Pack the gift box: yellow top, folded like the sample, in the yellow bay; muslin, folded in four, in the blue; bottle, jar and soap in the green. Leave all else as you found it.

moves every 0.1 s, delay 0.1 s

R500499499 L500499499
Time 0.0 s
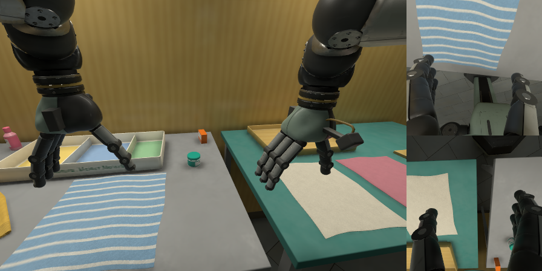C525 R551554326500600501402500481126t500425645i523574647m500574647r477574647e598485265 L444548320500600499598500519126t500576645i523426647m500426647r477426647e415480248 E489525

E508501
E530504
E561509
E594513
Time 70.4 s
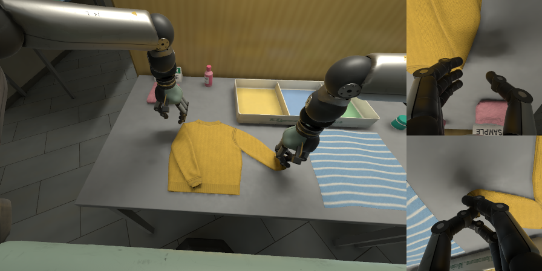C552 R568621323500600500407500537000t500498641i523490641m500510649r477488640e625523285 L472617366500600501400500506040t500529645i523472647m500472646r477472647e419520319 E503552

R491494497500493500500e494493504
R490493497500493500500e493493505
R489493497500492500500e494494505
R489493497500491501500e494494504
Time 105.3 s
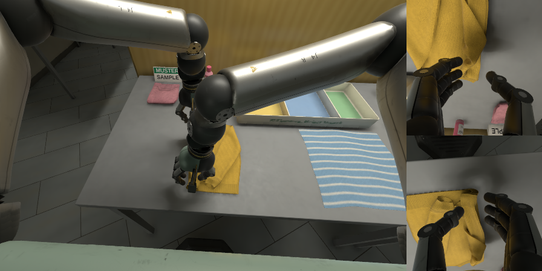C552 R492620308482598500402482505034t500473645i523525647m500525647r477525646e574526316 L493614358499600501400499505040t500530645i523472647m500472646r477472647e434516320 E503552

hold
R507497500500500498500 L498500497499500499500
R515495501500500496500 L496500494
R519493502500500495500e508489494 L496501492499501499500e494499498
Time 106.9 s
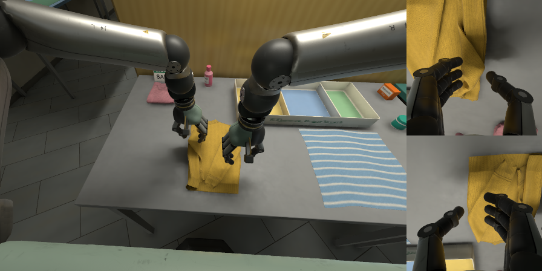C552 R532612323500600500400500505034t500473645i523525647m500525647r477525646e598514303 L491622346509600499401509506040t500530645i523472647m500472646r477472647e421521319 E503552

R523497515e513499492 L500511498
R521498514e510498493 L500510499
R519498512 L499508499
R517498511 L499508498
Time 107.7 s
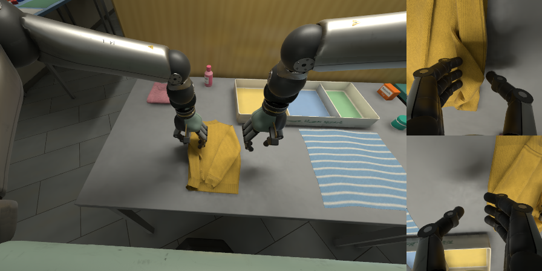C552 R546611332500600500400500505034t500473645i523525647m500525647r477525646e606514298 L491629346509600498401509505040t500530645i523472647m500472646r477472647e422525321 E503552

hold
hold
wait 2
L501499499t500499500i500502500m500501500r500502500
Lt500496500i500506500m500505500r500505500
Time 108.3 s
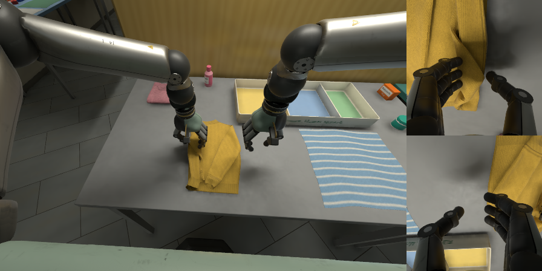C552 R546611332500600500400500505034t500473645i523525647m500525647r477525646e606514298 L491629346509600498401509505040t500530645i523472647m500472646r477473647e422525321 E503552

L502499499
L502499499t500496500i500506500m500505500r500505500
L502499499t500496500i500506500m500505500r500505500
Lt500496500i500506500m500505500r500505500
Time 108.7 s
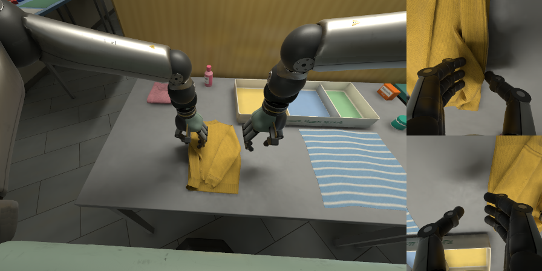C552 R546611332500600500400500505034t500473645i523525647m500525647r477525646e606514298 L492629346509600498401509505030t500525645i523479647m500478646r477478647e422525321 E503552

L501499499t500496500i500506500m500505500r500505500
L502499499t500496500i500506500m500505500r500505500
L502499499t500496500i500506499m500505500r500505500
L502499499t500496500i500506499m500505500r500505500
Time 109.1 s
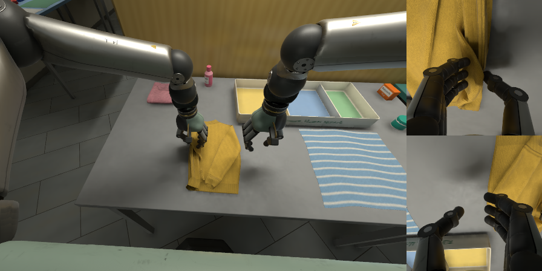C552 R546611332500600500400500505034t500473645i523525647m500525647r477525646e606514298 L492629346509600498401509505020t500521645i523486647m500484646r477484647e423525321 E503552

Lt500496500i500506500m500505500r500505500
L501500499t500496500m500505500r500505500
L501499499t500496500i500505500m500505500r500505500
L502499499t500496500i500505500m500505500r500505500
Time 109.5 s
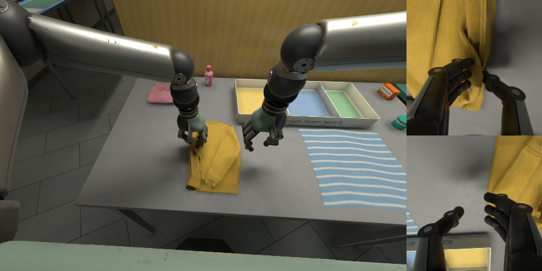C552 R546611332500600500400500505034t500473645i523525647m500525647r477525646e606514298 L493629346509600498401509505010t500517645i523492647m500489647r477490647e424525321 E503552

Lt500496500i500505500m500505500r500505500
Lt500496500i500505500m500505500r500506500
Lt500496500i500505500m500505500r500506500
Lt500496501m500505500r500506500
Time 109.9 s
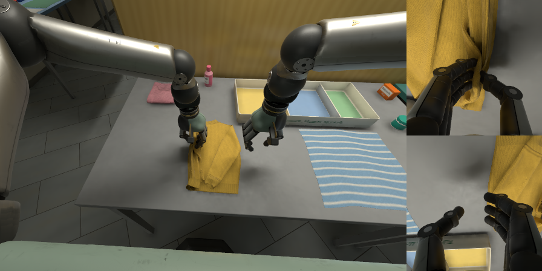C552 R546611332500600500400500505034t500473645i523525647m500525647r477525646e606514298 L494629346509600498401509505002t500513645i523497647m500494647r477496647e424525321 E503552

Lt500495500m500506499
Lt500494499m500506499
Lt500496498i500502499m500504498r500502499
Lt500487494i500506497m500509496r500506497
Lt500479489i500511494m500514493r500511494
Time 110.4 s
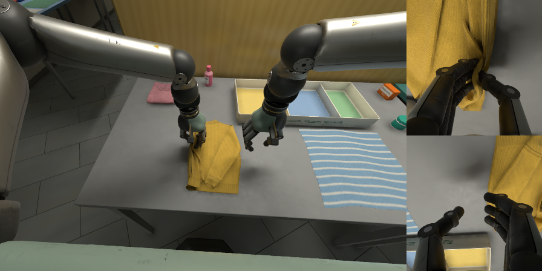C552 R546611332500600500400500505034t500473645i523525647m500525647r477525646e606514298 L494629346509600498401509505001t500512646i523500646m500494648r477500647e424525321 E503552

Lt500473485i500513493m500518491r500513493
Li500509495
Lr500505497
Lt500478487i500502499r500502499
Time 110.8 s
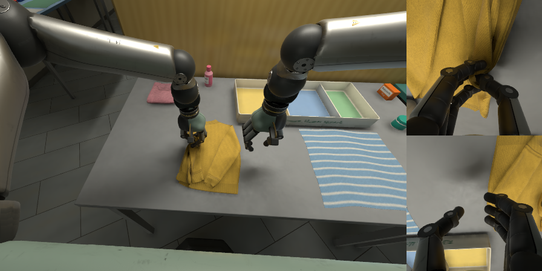C552 R546611332500600500400500505034t500473645i523525647m500525647r477525646e606514298 L494629346509600498401509505000t500507644i523511641m500490649r477511641e424525321 E503552

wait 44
Lt500481488
hold
hold
hold
hold
hold
hold
hold
Li500492502r500492502
Li500494500r500494500
Li500494500r500494500
Li500493501r500493501
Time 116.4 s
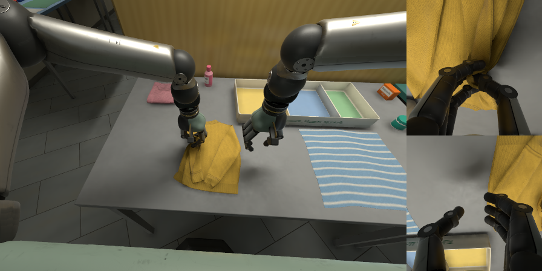C552 R546611332500600500400500505034t500473645i523525647m500525647r477525646e606514298 L494629346509600498401509505000t500505643i523507641m500489649r477507641e424525321 E503552

Li500491502r500491502
Li500491503r500491503
Li500490503r500490503
Li500490503r500490503
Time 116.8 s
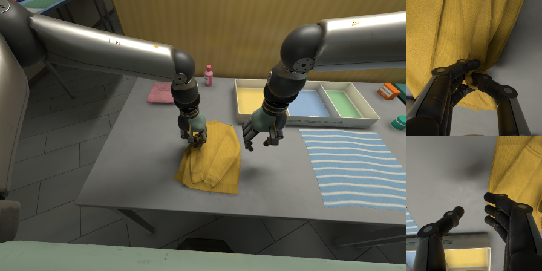C552 R546611332500600500400500505034t500473645i523525647m500525647r477525646e606514298 L494629346509600498401509505000t500504642i523498643m500488650r477498643e424525321 E503552

Li500490502r500490502
Li500490502r500490502
Li500490502r500490502
Li500491501r500491501
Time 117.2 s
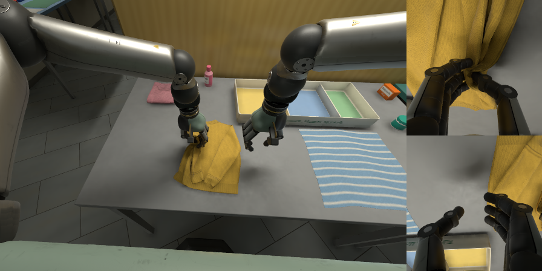C552 R546611332500600500400500505034t500473645i523525647m500525647r477525646e606514298 L494629346509600498401509505000t500504642i523486646m500488650r477486646e424525321 E503552

hold
Li500497500
hold
hold
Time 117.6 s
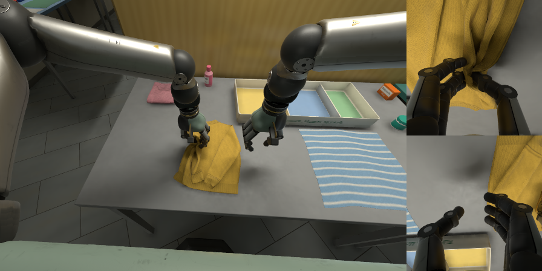C552 R546611332500600500400500505034t500473645i523525647m500525647r477525646e606514298 L494629346509600498401509505000t500504642i523479647m500488650r477479646e424525321 E503552

L499497499501500501500
L499494499
L499491498501500502500
L499490499500500503500e508492499
L499489499500500503500e509490498
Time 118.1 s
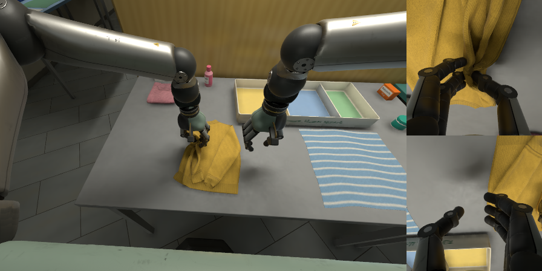C552 R546611332500600500400500505034t500473645i523525647m500525647r477525646e606514298 L493626346507600500400507506000t500504642i523479647m500488650r477479646e426522321 E503552

L499489499500500503500
L498489499501500503500
L498489499501500503500
L499491499
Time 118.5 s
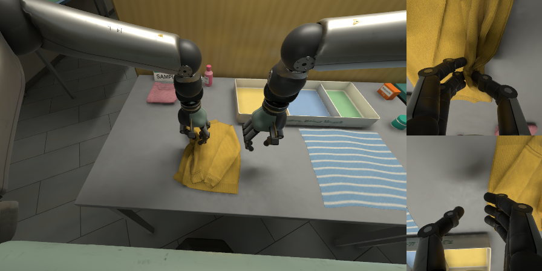C552 R546610332500600500400500505034t500473645i523525647m500525647r477525646e606514298 L492622346502600500400502506000t500504642i523479647m500488650r477479646e428518320 E503552

L500493499500500502500
L499496499
hold
hold
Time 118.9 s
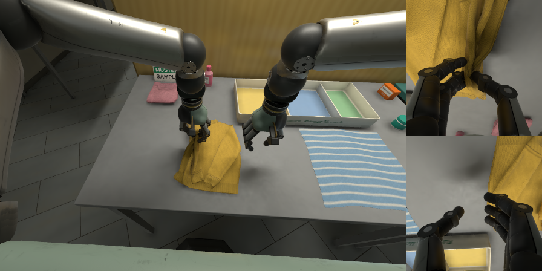C552 R546610332500600500400500505034t500473645i523525647m500525647r477525646e606514298 L492619346500600500400500506000t500504642i523479647m500488650r477479646e429517319 E503552

hold
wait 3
L496500499500500498500
L492500499500500497500
L490500499500500496500
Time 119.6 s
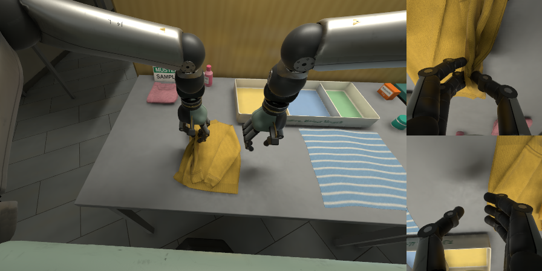C552 R546610332500600500400500505034t500473645i523525647m500525647r477525646e606514298 L491620346501600500400501506000t500504642i523479647m500488650r477479646e426518319 E503552

L489500499500500496500
L488501499500500496500
L487502499500500495500
L485503499500499494500
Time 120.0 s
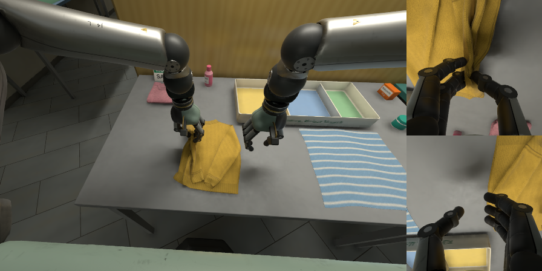C552 R546610332500600500400500505034t500473645i523525647m500525647r477525646e606514298 L487620346507600500400507506000t500504642i523479647m500488650r477479646e417519317 E503552

L485504499500500494500
L484506499500500495500
L485507499500500495500
L486509499500500495500e482507494
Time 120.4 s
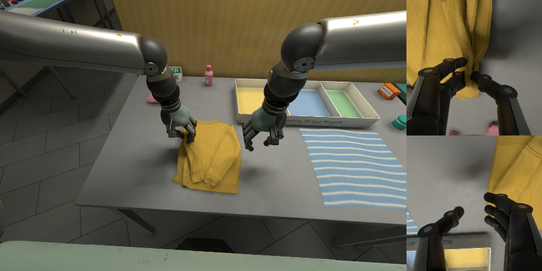C552 R546610332500600500400500505034t500473645i523525647m500525647r477525646e606514298 L481623346516599500401516505000t500504642i523479647m500488650r477479646e406523314 E503552

L487510499500500495500
L488509499500500496500
L489509498500500496500
L491508498500500496500
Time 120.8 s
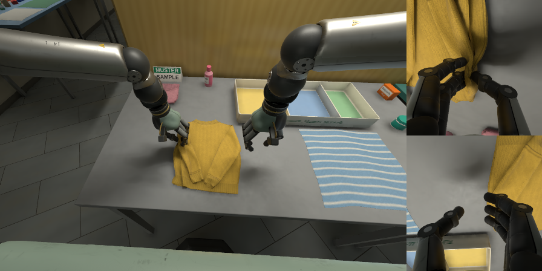C552 R546611333500600500400500505034t500473645i523525647m500525647r477525646e606514298 L475627346523597500403523505000t500504642i523479647m500488650r477479646e398527311 E503552

L492508499500500497500
L493507499
L494506499
L497503499
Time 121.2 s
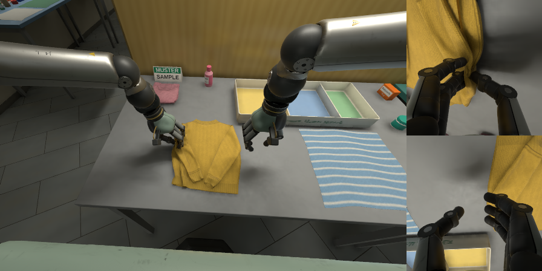C552 R546611333500600500400500505034t500473645i523525647m500525647r477525646e606514298 L472631345526596500404526505000t500503642i523479647m500488650r477479646e395530310 E503552

hold
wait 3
L501499499
hold
hold
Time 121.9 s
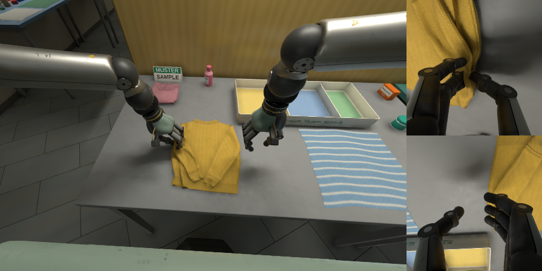C552 R546611333500600500400500505034t500473645i523525647m500525647r477525646e606514298 L472631346526596500404526505000t500503642i523479647m500488650r477479646e395530310 E503552

hold
Lt500517504i500506500m500497496r500506500
L501499499500500501500t500523504i500502500m500492496r500503500
L501498499t500530503i500498500m500487494r500498500
L500498500500500502500i500492500m500486498r500492500
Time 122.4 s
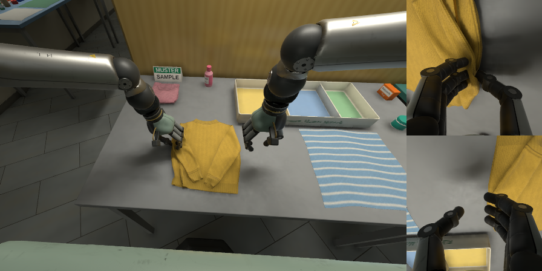C552 R546611333500600500400500505034t500473645i523525647m500525647r477525646e606514298 L472631346525597500403525505021t500521645i523481647m500482645r477481646e395530310 E503552

L500498499t500512500i500490500m500488501r500489500
L501498499500500501500i500492500
L500498499500500501500t500501500i500495500
L500498499
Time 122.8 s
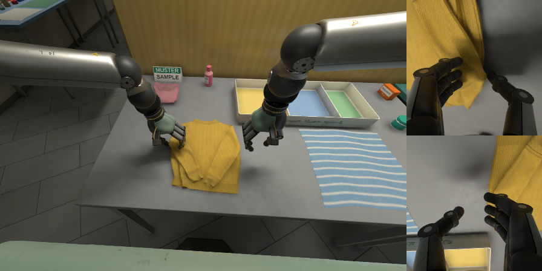C552 R546611333500600500400500505034t500473645i523525647m500525647r477525646e606514298 L472631346523597499403523505044t500532645i523471647m500471646r477471647e397529311 E503552

L500498499500500501500
L500498499500500502500
hold
L500499499501500501500
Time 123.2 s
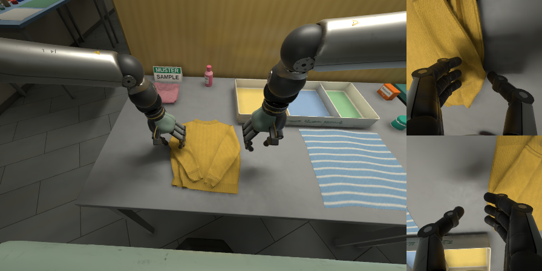C552 R546611333500600500400500505034t500473645i523525647m500525647r477525646e606514298 L472630346521598499402521505044t500532645i523470647m500470646r477470647e398528312 E503552

L500499499
hold
hold
L501496499500500502500
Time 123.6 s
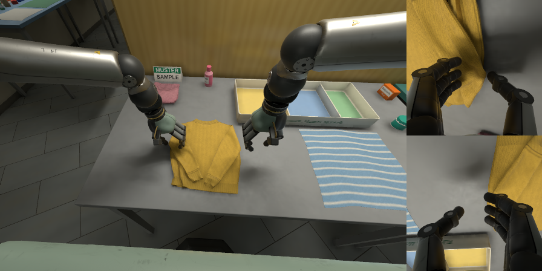C552 R546611333500600500400500505034t500473645i523525647m500525647r477525646e606514298 L472630346521598500402521505044t500532645i523470647m500470646r477470647e398528312 E503552

L501492499500500504500
L501489499500500505500
L501487499500500506500
L501485499500501507500
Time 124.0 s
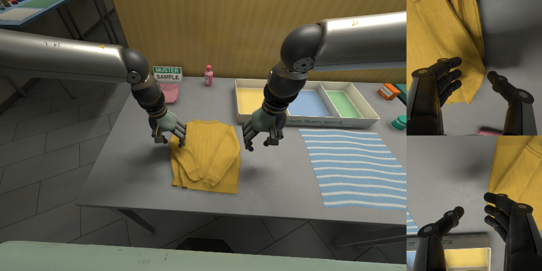C552 R546611333500600500400500505034t500473645i523525647m500525647r477525646e606514298 L472626346514599500401514505044t500532645i523470647m500470646r477470647e402524313 E503552

L501485499500500507500
L501486499500500507500
L501487499500500506500e519486503
L501489499500500505500e516488502
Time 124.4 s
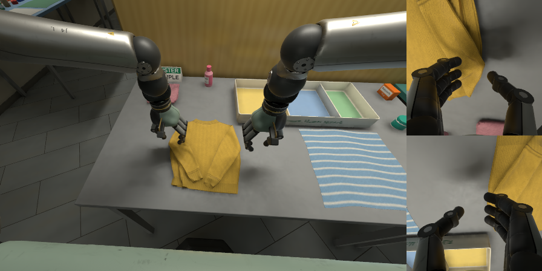C552 R546611332500600500400500505034t500473645i523525647m500525647r477525646e606514298 L472621346504600500400504505044t500532645i523470647m500470646r477470647e409518314 E503552

L501491500500500504500
L500495499
L499498499500500501500
hold
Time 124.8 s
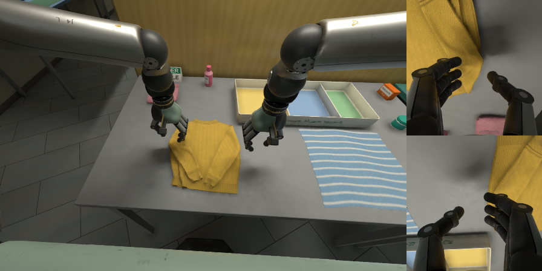C552 R546611333500600500400500505034t500473645i523525647m500525647r477525646e606514298 L472618346500600500400500505044t500532645i523470647m500470646r477470647e412516314 E503552

hold
Li500499500r500499500
Lt500506502i500490502m500493502r500490502
Lt500520504i500470502m500479504r500470502
Lt500535502i500450496m500469502r500450496
Lt500535499i500443484m500467498r500443484
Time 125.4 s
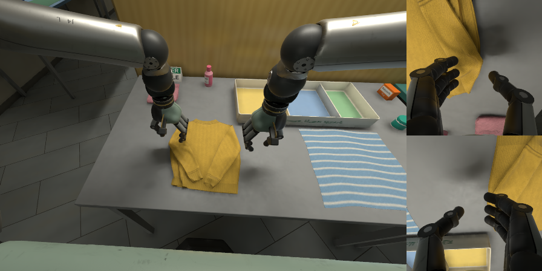C552 R546611333500600500400500505034t500473645i523525647m500525647r477525646e606514298 L472618346500600500400500506068t500542648i523451650m500457650r477451650e412516314 E503552

Lt500528496i500457481m500475496r500463486
Lt500515496m500485497r500482489
Lt500508497i500490492r500488491
hold
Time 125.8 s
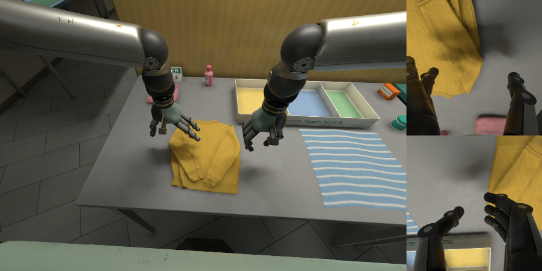C552 R546611333500600500400500505034t500473645i523525647m500525647r477525646e606514298 L472618346500600500400500506126t500573646i523400632m500427647r477405635e412516314 E503552

Ri500501500r500501500 Lt500502499
Rt500493502i500512502m500507502r500510502
Rt500480505i500537502m500522504r500533504
Rt500462503i500554495m500538502r500561492
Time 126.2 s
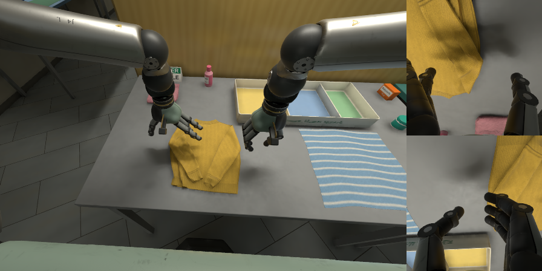C552 R546611333500600500400500505041t500470646i523532648m500529648r477531648e606514298 L472618346500600500400500506126t500575645i523399631m500426647r477397629e412516314 E503552

Rt500461499i500556486m500540498r500558485
Rt500468495i500543481r500539484
Rt500482495i500521488m500514496r500518489
Rt500490497i500512491r500510493
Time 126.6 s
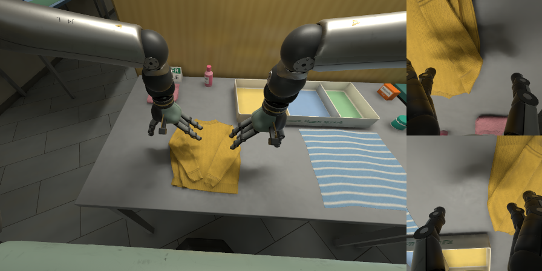C552 R546611333500600500400500505122t500431647i523595636m500571648r477593636e606514298 L472618346500600500400500506126t500575645i523399631m500426647r477397629e412516314 E503552

Ri500506495r500507494
R499500498t500500499m500499500r500506495 Lt500498500m500502500
R493500495501501500500t500505500m500495500 Lt500494500m500506500
R487500491t500509500m500492500r500502499 L500499499499500500500t500491500m500508500
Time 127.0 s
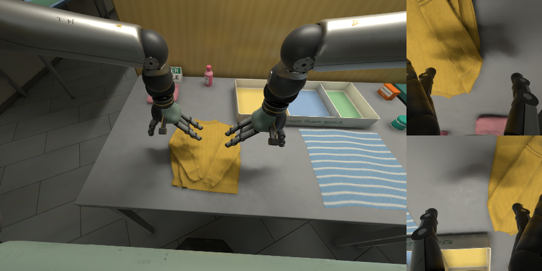C552 R545611332500600500400500505126t500426645i523602630m500573647r477601630e606514298 L472618346500600500400500506126t500574645i523399631m500427647r477397629e412516314 E503552

R484500488502500500500t500510500m500490500 L499499499t500490500m500510500
R482500488503500500500t500510499m500490499 L499500500499500500500t500490500m500510500
R481500487t500508499m500490499 L499500500498500500500t500492500m500510500
R480500486502500500500t500506500m500490500 Lt500493500m500510500
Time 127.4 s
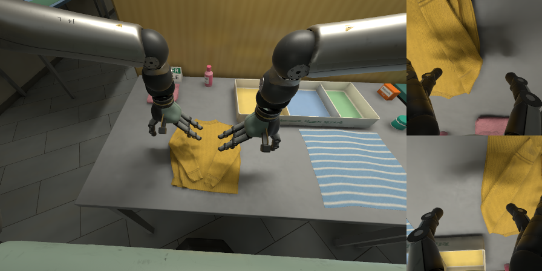C552 R538611328500600504400500505104t500438645i523602629m500560647r477603629e602514301 L472618346500600498400500506105t500562645i523399631m500440647r477397629e412516315 E503552

R478500485503500500500t500506500m500489500 L499500499498500500500t500494500m500511500
R476500483503500500500t500506500m500489501e479495508 Lt500494500m500511500
R474501482503500500500t500507499m500488500 L499499499498500500500t500493500m500511500
R472500482503500500500t500508500m500488500 L498499500498500500500t500492500m500511500
